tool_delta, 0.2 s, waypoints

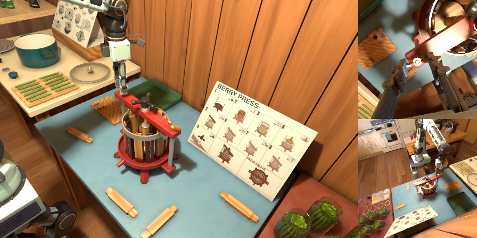R -177 500 738, 0 100 -1, 48 0 -88, 42. Base. Camera 787, 5 66 75, 100 -7 0

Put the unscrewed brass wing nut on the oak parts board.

R500500498500499444488
